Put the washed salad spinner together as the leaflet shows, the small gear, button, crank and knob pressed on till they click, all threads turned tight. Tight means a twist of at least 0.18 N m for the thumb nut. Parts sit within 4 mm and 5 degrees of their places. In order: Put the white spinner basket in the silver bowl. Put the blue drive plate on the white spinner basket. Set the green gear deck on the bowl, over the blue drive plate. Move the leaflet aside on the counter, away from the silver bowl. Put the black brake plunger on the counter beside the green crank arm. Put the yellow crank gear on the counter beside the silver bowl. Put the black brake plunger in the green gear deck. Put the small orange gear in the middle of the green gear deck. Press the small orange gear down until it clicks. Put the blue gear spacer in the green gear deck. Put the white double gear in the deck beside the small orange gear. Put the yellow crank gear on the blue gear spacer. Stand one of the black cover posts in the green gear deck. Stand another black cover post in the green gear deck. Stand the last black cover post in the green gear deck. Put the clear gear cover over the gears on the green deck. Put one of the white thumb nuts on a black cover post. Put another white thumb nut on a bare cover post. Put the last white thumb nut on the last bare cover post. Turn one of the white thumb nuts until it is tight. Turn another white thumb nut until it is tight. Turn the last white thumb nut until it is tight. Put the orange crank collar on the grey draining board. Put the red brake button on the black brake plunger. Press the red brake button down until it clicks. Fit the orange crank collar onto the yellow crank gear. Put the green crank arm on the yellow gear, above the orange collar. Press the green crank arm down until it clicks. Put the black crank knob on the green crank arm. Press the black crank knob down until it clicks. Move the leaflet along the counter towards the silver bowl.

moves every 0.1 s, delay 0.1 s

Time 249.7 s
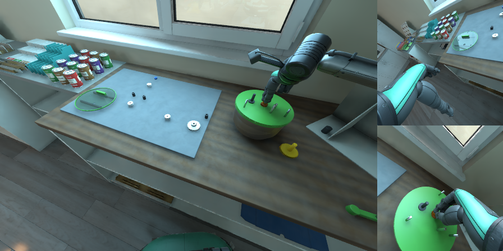C548 R571573354503600504546495589000t515542624i524549625m506547624r490543556l478542551e619530267 L387556299500600501557501418096t515512623i521394624m504394625r487393622l472396602e384572225 E496537

R500497500
R500492500
R500486500t501511496i498496498m500497498
R500484500t501512496i497495498m500496498
R500489500t501513495m500496497
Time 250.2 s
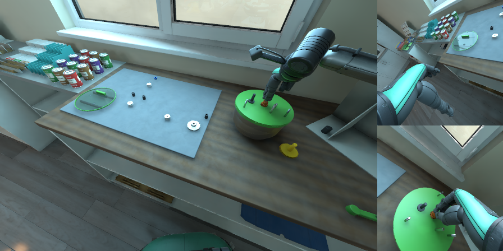C548 R571571354503600504546495589000t515543624i524549625m506548624r490543556l478542551e618530267 L387556299500600501557501418096t515512623i521394624m504394625r487393622l472396602e384572224 E496537

R500495500
Rt501512495
hold
Rm500497498
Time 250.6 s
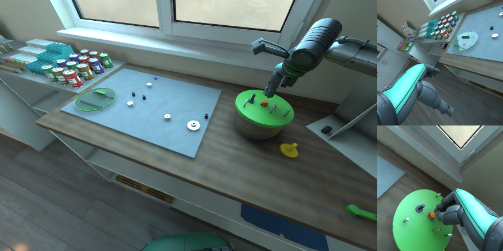C548 R571568354503600504546495589000t515544623i523550625m506549624r490543556l478542551e618529268 L387556299500600501557501418096t515512623i521394624m504394625r487393622l472396602e384572224 E496537

Rt501505498i500502500m499497498
Rt500485503i501522504m498489484r500499501l500500501
Rt499465503i497543502m498488466r500499502l500500502
Rt497447499i494547498m499494456r500499505l501499503
Rt500457497i494531496m500503468r500498505l501498507
